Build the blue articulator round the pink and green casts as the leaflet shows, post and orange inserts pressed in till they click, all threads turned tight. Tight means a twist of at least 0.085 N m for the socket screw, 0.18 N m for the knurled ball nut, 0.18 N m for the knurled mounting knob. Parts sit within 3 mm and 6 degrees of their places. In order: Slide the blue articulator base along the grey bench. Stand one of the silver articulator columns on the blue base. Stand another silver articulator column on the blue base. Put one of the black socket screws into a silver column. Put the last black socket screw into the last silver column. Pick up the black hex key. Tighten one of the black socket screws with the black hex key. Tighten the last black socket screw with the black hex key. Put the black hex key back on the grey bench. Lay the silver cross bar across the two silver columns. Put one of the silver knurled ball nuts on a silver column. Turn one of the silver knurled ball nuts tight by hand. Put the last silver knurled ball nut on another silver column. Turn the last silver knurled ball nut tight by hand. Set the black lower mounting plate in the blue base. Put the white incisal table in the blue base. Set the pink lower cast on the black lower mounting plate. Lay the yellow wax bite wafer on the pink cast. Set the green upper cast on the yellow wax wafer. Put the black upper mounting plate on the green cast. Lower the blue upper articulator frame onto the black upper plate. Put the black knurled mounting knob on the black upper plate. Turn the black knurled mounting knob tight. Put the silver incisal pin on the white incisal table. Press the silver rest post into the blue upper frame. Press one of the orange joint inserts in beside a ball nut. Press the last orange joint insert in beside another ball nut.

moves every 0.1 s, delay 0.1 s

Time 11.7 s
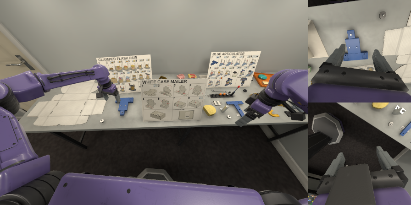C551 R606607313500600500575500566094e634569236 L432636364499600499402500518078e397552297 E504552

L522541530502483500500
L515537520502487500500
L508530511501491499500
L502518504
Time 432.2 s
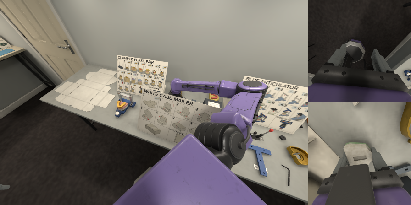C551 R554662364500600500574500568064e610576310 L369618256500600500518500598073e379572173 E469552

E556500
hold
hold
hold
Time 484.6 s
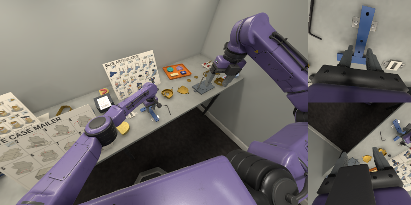C551 R572582344500600500400500501073e622563286 L493663361500600500415500447039e453591289 E484552

L499505500
hold
hold
hold
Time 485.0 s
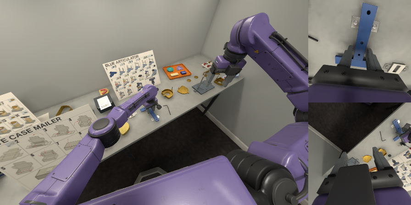C551 R572582344500600500400500501073e622563287 L493665361500600500415500447039e454591289 E484552

L500500500500500500461
hold
hold
hold
hold
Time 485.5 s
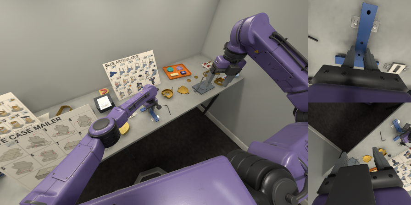C551 R572582344500600500400500501073e622563287 L493665361500600500415500447027e454591289 E484552

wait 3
E506500
E524500
E552500
E585500
E616500
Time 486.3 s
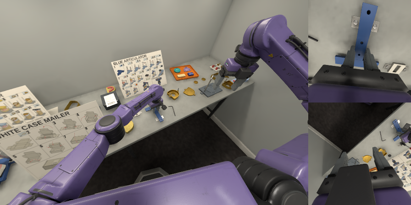C551 R589582331500600500401500517073e629563267 L513665361500600500408500461027e464591295 E493552

E642500
E661500
E670500
E670500
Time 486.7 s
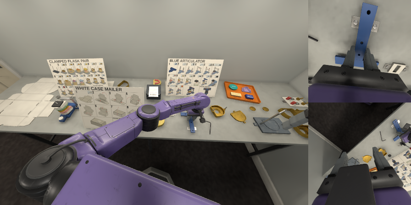C551 R629582262500600500429500570073e626563186 L584665330500600500402500521027e506591305 E528552

E661500
E643500
E617500
E585500
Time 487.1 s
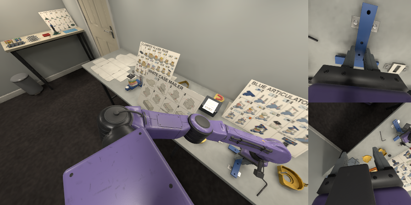C551 R623582181500600500483500599073e576563122 L625665263500600500433500574027e547591287 E564552

E551500
hold
hold
hold
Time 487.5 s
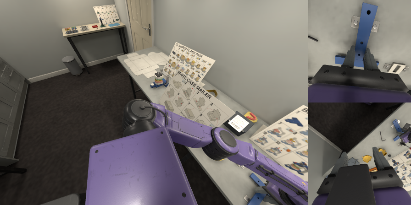C551 R612582161500600500501500600073e555563110 L629665240500600500447500585027e556591278 E574552

hold
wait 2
L500488500
L501475501e504494514
L503457505e508488521
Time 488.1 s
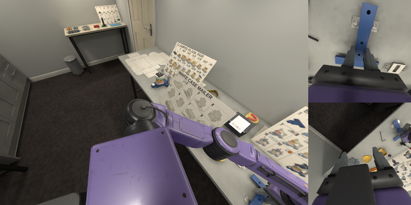C551 R612582161500600500501500600073e555563110 L629662240500600500447500585027e557591280 E574552

L506445511
L510439520
L513439530
L514444541
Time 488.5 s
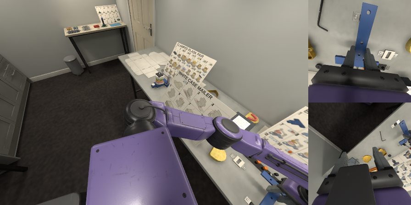C551 R612582161500600500501500600073e555563110 L632644245501600500447500585027e559583288 E574552

L514450549e503480528
L512458557
L509465562
L506471567
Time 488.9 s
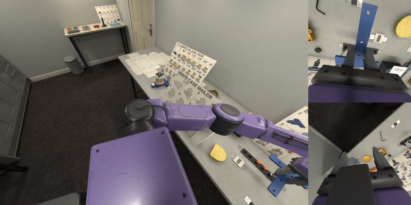C551 R612582161500600500501500600073e555563110 L636629263501600500447500585027e560577299 E574552

L502475568500501500500e494493543
L498479569e491497544
L495481570e488499544
L492484571
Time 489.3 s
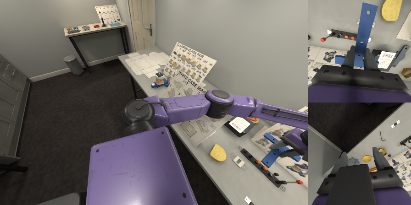C551 R612582161500600500501500600073e555563110 L636621286501600500448501585027e557576315 E574552

L489487571
L486489570e481498542
L484490570e481498539
L482491569e478500537
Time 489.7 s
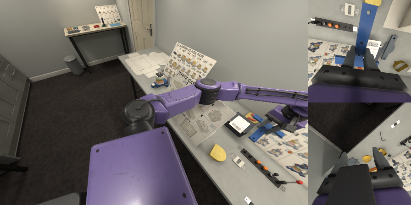C551 R612582161500600500501500600073e555563110 L633618307501600500448501585027e552574326 E574552

L480491568e478498535
L477493568e475501534
L475494567e474501532
L473495567e473502530
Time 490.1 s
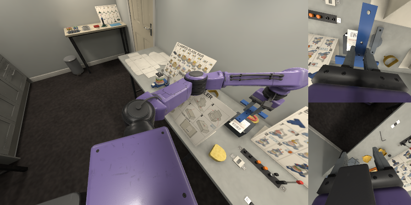C551 R612582161500600500501500600073e555563110 L625615333501600500448501585027e542575341 E574552

L472495566e474501527
L470496566501501501500
L469496565
L467497564
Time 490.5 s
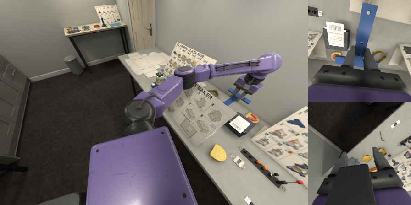C551 R612582161500600500501500600073e555563110 L615613355500600500449500586027e532575350 E574552

L465497563500500500500e470500520
L463498562e471502518
L462498561e473502516
L460498560e473501514
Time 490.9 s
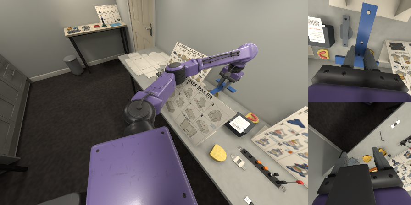C551 R612582161500600500501500600073e555563110 L603613376500600500449500586027e523575356 E574552

L459499559e474502512
L457499557
L455500556
L453500555
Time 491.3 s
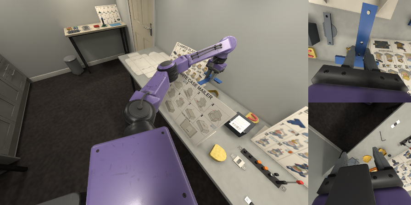C551 R612582161500600500501500600073e555563110 L588613396500600500449500586027e514575360 E574552

L452500554
L450501552
L449501550e481499505
L447502549e482501504
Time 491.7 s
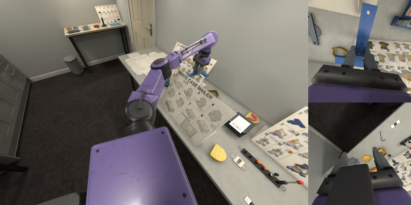C551 R612582161500600500501500600073e555563110 L574613411500600500449500586027e508574362 E574552

L445503547
L443504544
L442505541
L440506538501501500500
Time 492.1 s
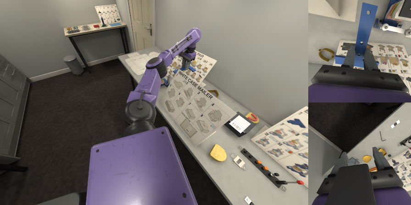C551 R612582161500600500501500600073e555563110 L553614429500600500449500586027e501573364 E574552

L438508535
L436510530
L436514525
L439520518
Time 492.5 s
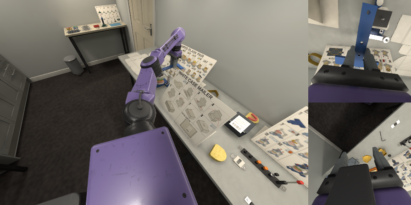C551 R612582161500600500501500600073e555563110 L532618440500600500449500586027e493572365 E574552

L446525511
L463528505
L480526501
L493517499
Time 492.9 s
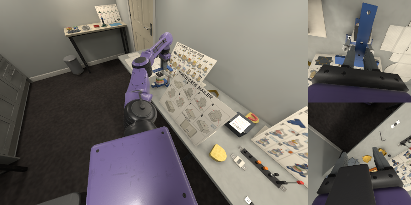C551 R612582160500600500501500600073e555563110 L518627442500600501449500586027e484574365 E574552

L499508499
hold
hold
hold
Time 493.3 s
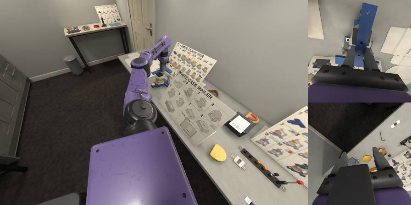C551 R612582161500600500501500600073e555563110 L517629442500600500449500586027e483574365 E574552

L500500500
L500503500
L500505500
L500506499
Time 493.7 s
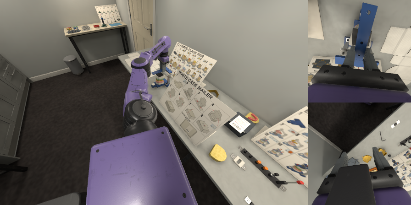C551 R612582161500600500501500600073e555563110 L517630442500600500449500586027e483574365 E574552

L500506499
L500506499
L500506500
L500507500
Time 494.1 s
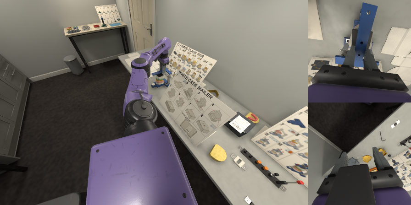C551 R612582161500600500501500600073e555563110 L517632442500600501449500586027e483575365 E574552

L500507500
L500507500
L500506499
L500506499
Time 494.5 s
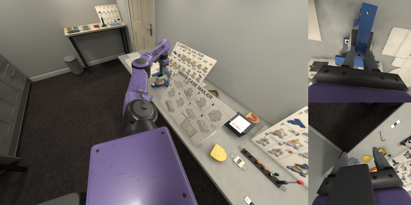C551 R612582161500600500501500600073e555563110 L517635442500600500449500586027e483575365 E574552

hold
L500502500
L500499500
hold
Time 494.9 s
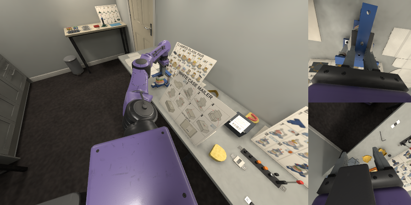C551 R612582161500600500501500600073e555563110 L517636442500600500449500586027e484576365 E574552

hold
hold
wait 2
L500500500500500500510
hold
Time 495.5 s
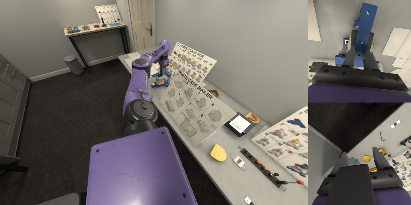C551 R612582161500600500501500600073e555563110 L517636442500600501449500586029e483576365 E574552

hold
hold
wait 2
L499491499
L497482496500502500500
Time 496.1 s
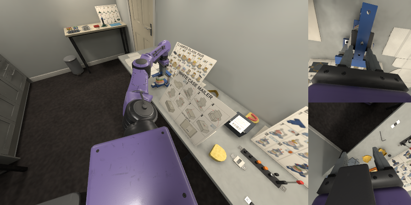C551 R612582161500600500501500600073e555563110 L517636442500600500449500586037e483575365 E574552

L491474485500506500500
L486471471500512500500
L483470455500518500500
L485470443499524500500
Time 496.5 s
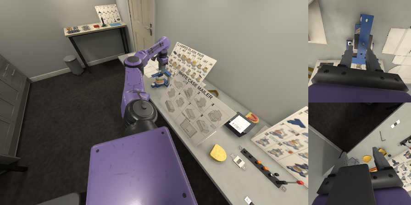C551 R612582161500600500501500600073e555563110 L514628437500600501457499590037e474572364 E574552

L491470436499529500500
L497470434498532500500
L504470435499535501500
L509469436498536500500
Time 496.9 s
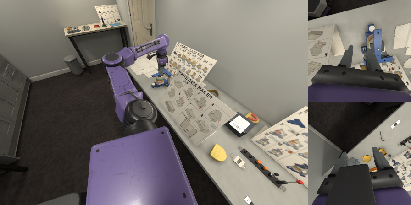C551 R612582161500600500501500600073e555563110 L511618416500600501488499599037e454565357 E574552

L514469437499538501500e479490485
L517469437498540500500
L521470438499541501500
L525470439499541500500
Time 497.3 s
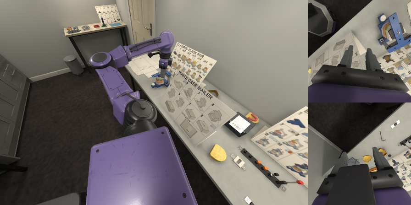C551 R612582161500600500501500600073e555563110 L517606393500600501537499593037e445561350 E574552

L529470441499540500500
L533470443499540500500
L537471446499539501500
L540471448499537501500
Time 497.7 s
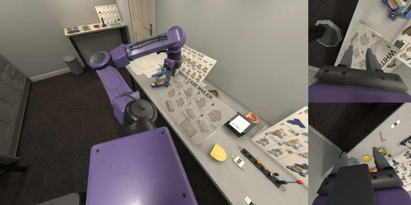C551 R612582161500600500501500600073e555563110 L527596374500600501575499566037e448561353 E574552

L544472451499535501500
L547473455499532500500e558517528
L549476463499527500500e567523526
L549479470499523499500e571523521
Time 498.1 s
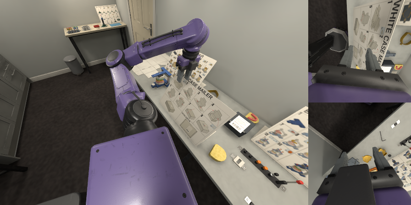C551 R612582161500600500501500600073e555563110 L542587358500600501594500534037e465566362 E574552

Re500500501 L544484479499517500500e561512513
Re500500501 L537488486499513500500e547502507
L525491493500508500500e529496502
L513494496e514497501
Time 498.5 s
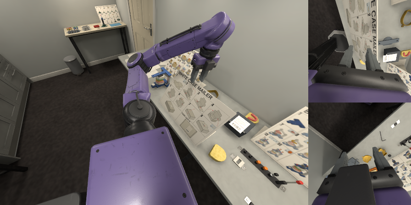C551 R612582161500600500501500600073e555564110 L554583353499600500598501518037e480569365 E574552

Le505498500
L501499500
hold
hold
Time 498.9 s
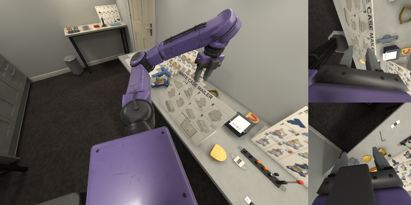C551 R612582161500600500501500600073e555563110 L557582353500600500599500516037e485568365 E574552

L500500500 B501500497
B502500489
B504500477
R500500499 L501500499 B507500464
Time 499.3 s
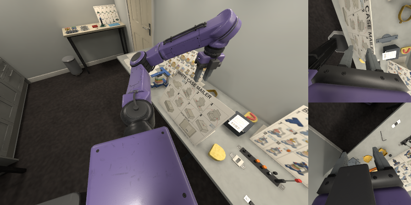C551 R612582160500600500501500600073e555563110 L557582353500600500599500516037e485568365 E574552

B510500453
R501501498 L503500498 B511499443
B513499434
B514499427
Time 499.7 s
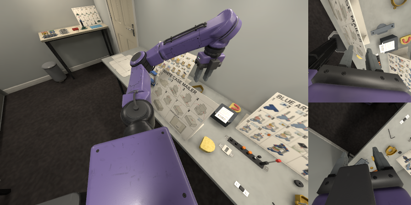C551 R612582160500600500501500600073e555563110 L557582352500600500599500516037e484568365 E574552

R499500498 B516499422
B516499417
L501500499 B517499415
B517499414
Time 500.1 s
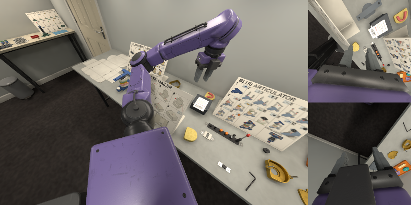C551 R612582160500600500501500600073e558564112 L557582352500600500599500516037e480568365 E574552

B517499416
B516499418
B515499424
B513499430
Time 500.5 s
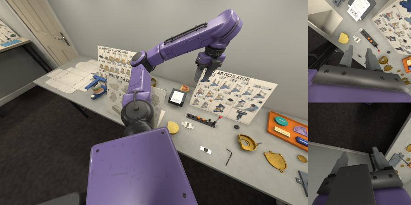C551 R612582160500600500501500600073e554564110 L557582352500600500599500516037e485568365 E574552

B512499439
L498500501 B510499448
R499499501 B508499459
B506499471
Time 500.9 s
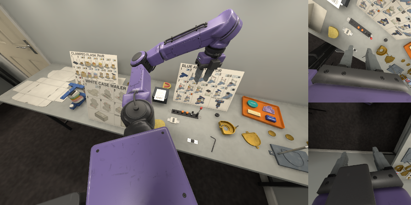C551 R612582160500600500501500600073e554564110 L557582352500600500599500516037e484568365 E574552

R499499502 L498499501 B504500483
R500499502 L497499501
hold
L498500501
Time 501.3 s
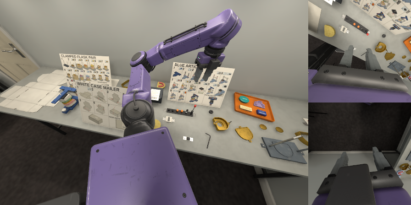C551 R612582160500600500501500600073e555563110 L556582352500600500599500516037e484568365 E574552

hold
hold
hold
L507508501500494500500
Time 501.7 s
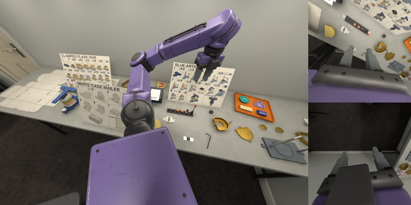C551 R612582161500600500501500600073e555563110 L556582353500600500599500516037e484568365 E574552

L515517501500487500504
L526529502500476500500e513502499
L534537503500467500500e518502500
L537540504500460500500e519504500
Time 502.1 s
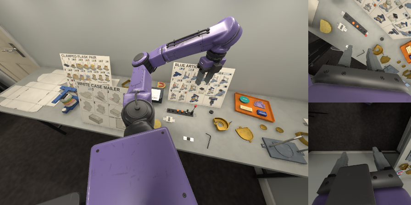C551 R612582160500600500501500600073e555563110 L563590353499600500593501538041e488568365 E574552

L536539503500456499500e521508500
L532537503501455499500
L530535503501454499500
L529533503500455499500
